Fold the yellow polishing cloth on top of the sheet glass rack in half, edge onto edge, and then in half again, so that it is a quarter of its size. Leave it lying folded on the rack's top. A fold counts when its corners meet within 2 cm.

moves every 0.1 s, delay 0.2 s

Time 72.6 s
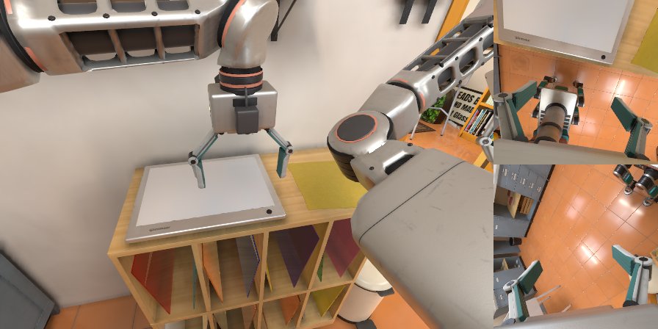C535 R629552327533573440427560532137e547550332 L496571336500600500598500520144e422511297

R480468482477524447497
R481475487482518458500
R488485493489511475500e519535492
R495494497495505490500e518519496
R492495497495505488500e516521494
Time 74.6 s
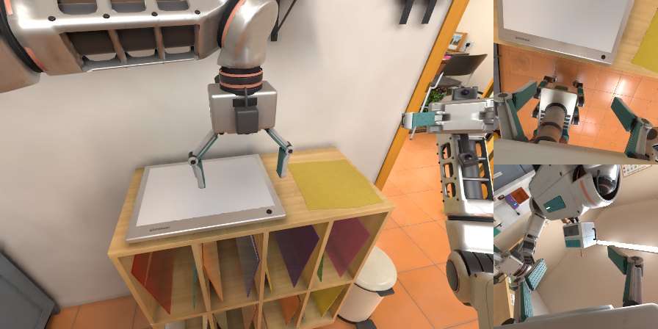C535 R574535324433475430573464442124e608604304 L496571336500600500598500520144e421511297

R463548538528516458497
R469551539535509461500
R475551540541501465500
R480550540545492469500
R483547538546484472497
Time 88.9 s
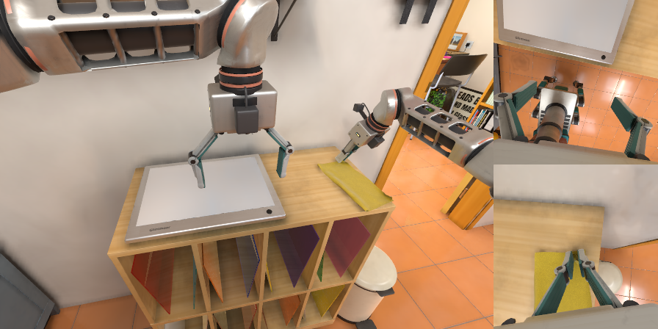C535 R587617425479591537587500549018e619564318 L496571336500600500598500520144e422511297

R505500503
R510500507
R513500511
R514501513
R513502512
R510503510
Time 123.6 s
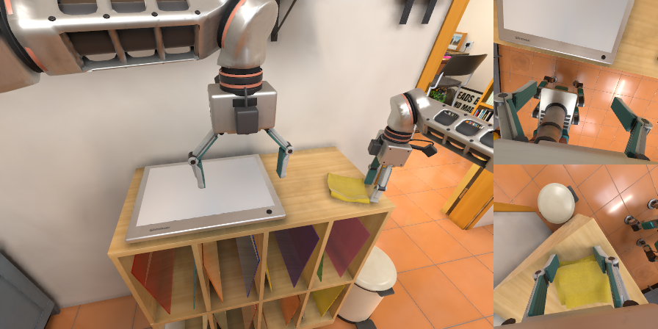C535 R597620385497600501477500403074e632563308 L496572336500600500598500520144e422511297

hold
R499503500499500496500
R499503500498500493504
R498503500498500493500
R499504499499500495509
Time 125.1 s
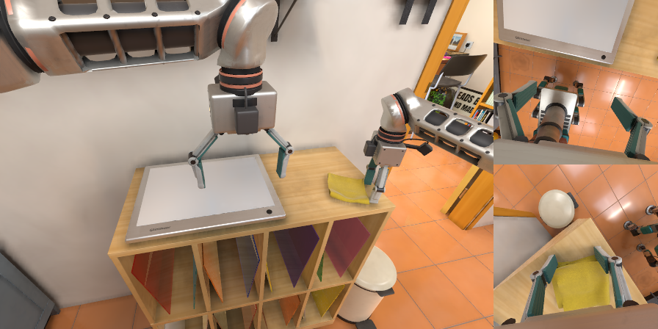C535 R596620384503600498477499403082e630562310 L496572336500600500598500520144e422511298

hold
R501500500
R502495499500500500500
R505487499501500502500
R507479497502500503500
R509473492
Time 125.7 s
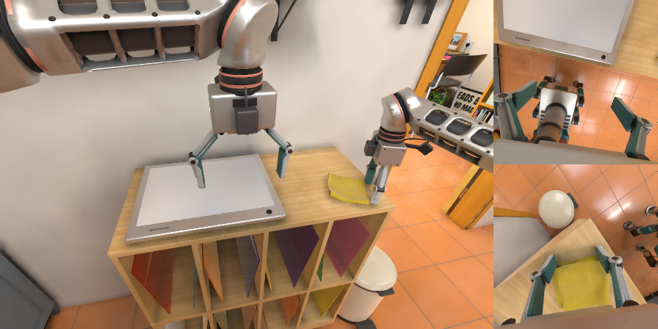C535 R596619384503600498477499403083e630562309 L496572336500600500598500520144e422511297

R509473487
R508479483500500501500
R506485483
R504493487
hold
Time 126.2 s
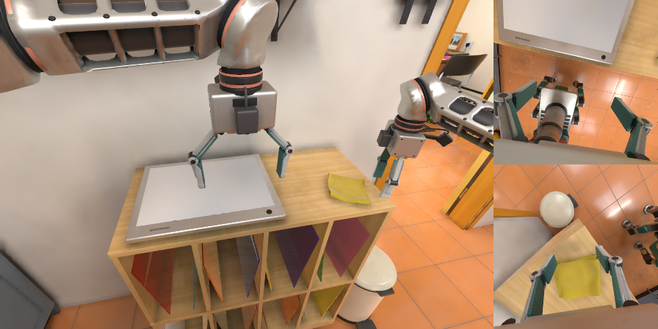C535 R600609379500600500477500403083e635558305 L496572336500600500598500520144e422511297

R500500498
hold
hold
R498498504500500500462
R496497507500500500460
R494498510500500500460
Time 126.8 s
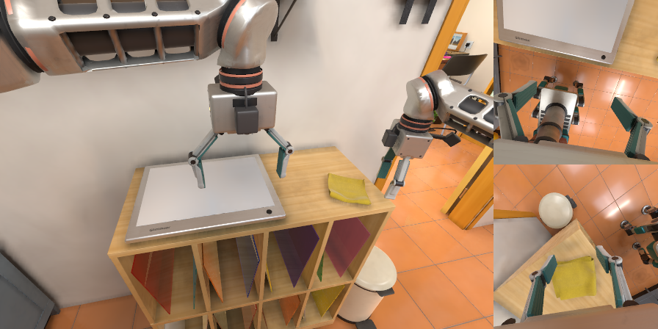C535 R600608377500600500477500403083e638557303 L496572336500600500598500520144e422511297

R494499510500500500460
R496500507500500500467
hold
hold
hold
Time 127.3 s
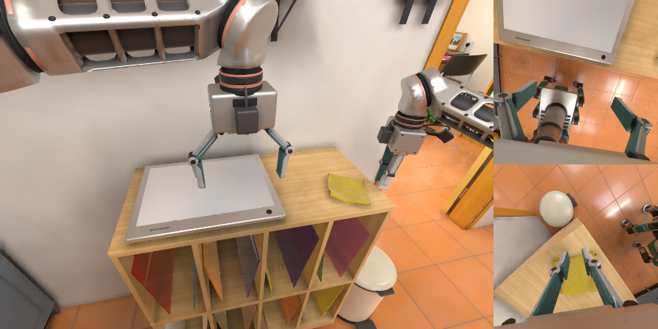C535 R598607380500600500477500403019e635557306 L496572336500600500598500520144e422511297

R503488489500498500540
R506477479500495500540
R509467470500493500540
R510466468500493500540
R509468469499493500540
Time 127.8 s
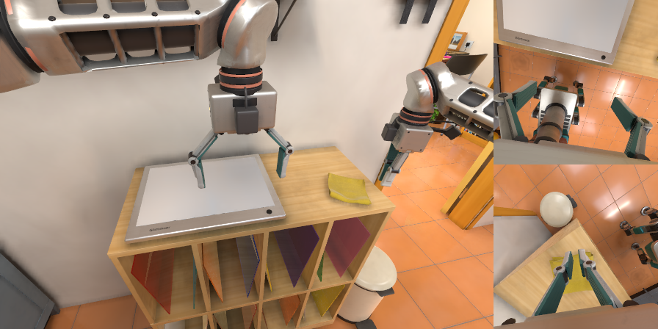C535 R599603376500600500480500402019e637555304 L496572336500600500598500520144e422511297

R509469471499493500540
R508470472499493500540
R508472474500493500540
R506481482499495500540
R503491491499497500530
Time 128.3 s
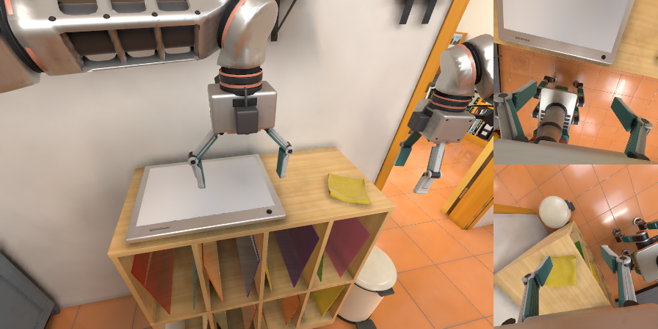C535 R604588363500600501492501400114e645548294 L496572336500600500598500520144e422511298

hold
hold
hold
hold
hold
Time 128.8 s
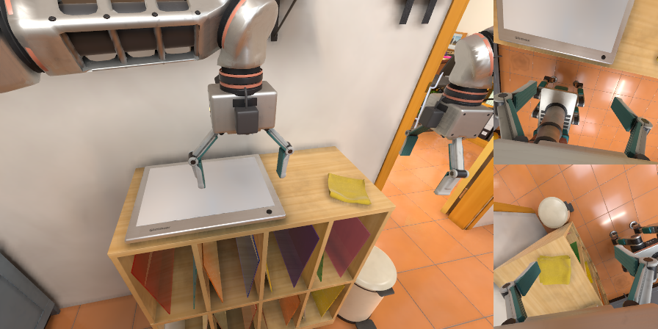C535 R604585360500600500494500400144e646547292 L496572336500600500598500520144e422511297

hold
hold
hold
hold
hold
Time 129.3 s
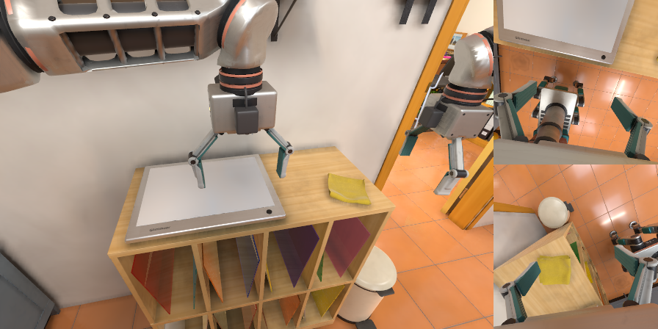C535 R604585360500600500494500400144e646547292 L496572336500600500598500520144e422511297

hold
hold
hold
hold
hold
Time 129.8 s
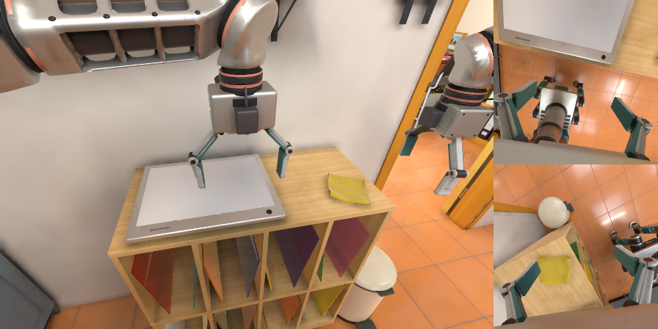C535 R604585360500600500494500400144e646547292 L496572336500600500598500520144e422511297

done
